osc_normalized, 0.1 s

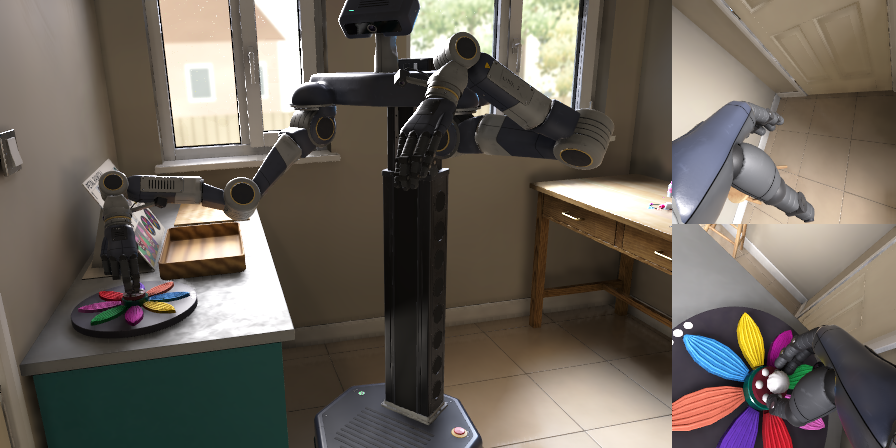R 620 -326 68, 1 0 -100, 54 84 0, 32, tips 15 23 124, 24 71 125, 6 70 125, -10 40 66, -21 39 60. L 395 298 343, 0 0 -100, -100 0 0, 96, tips 15 12 123, 21 -106 124, 4 -106 125, -13 -107 122, -28 -104 102. Base. Camera 1259 787 547, -75 -59 -28, -61 79 -4

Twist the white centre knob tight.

[0.001, -0.001, 0.003, 0.003, 0.006, 0.032, 0.71, 0.000, 0.050, 0.000, 0.000, -0.050, 0.000, 0.000, -0.050, 0.000, 0.000, 0.000, 0.000, 0.000, 0.000, 0.000, 0.000, 0.000, 0.000, 0.000, 0.000, 0.000, -1.00, 0.000, 0.000, 0.000, 0.000, 0.000, 0.000, 0.000, 0.000, 0.000, 0.000, 0.000, 0.000, 0.000, 0.000, 0.000, 0.000, 0.000, 0.000]
